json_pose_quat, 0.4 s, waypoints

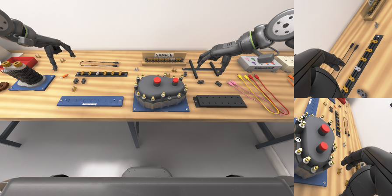R 488 -253 1071, 10 2 -99, 48 87 7, 72, tips 12 -3 105, 20 82 106, 5 81 106, -8 34 55, -18 33 50. L 543 361 1071, 0 -1 -100, -92 39 0, 79, tips 13 6 104, 20 -85 105, 5 -84 105, -8 -34 55, -18 -33 50. Base. Head 0 53. Camera 127 0 1349, 60 0 -80, 0 -100 0
{"right": {"position": [0.488, -0.253, 1.071], "rotation": [0.048, 0.250, 0.967, 0.024], "gripper": 0.072, "thumb": [0.012, -0.003, 0.105], "index": [0.020, 0.082, 0.106], "middle": [0.005, 0.081, 0.106], "ring": [-0.008, 0.034, 0.055], "little": [-0.018, 0.033, 0.050]}, "left": {"position": [0.543, 0.361, 1.071], "rotation": [0.002, 0.553, -0.833, 0.002], "gripper": 0.079, "thumb": [0.013, 0.006, 0.104], "index": [0.020, -0.085, 0.105], "middle": [0.005, -0.084, 0.105], "ring": [-0.008, -0.034, 0.055], "little": [-0.018, -0.033, 0.050]}, "base": [0.000, 0.000, 0.000], "head": [0.002, 0.921]}

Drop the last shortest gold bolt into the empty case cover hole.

{"right": {"position": [0.534, -0.344, 1.074], "rotation": [0.014, 0.477, 0.879, 0.002], "gripper": 0.081, "thumb": [0.012, -0.011, 0.103], "index": [0.020, 0.089, 0.105], "middle": [0.005, 0.090, 0.105], "little": [-0.018, 0.032, 0.051]}, "left": {"gripper": 0.080, "thumb": [0.013, 0.010, 0.103], "index": [0.020, -0.088, 0.104], "middle": [0.005, -0.089, 0.105], "ring": [-0.008, -0.033, 0.055], "little": [-0.018, -0.032, 0.050]}}
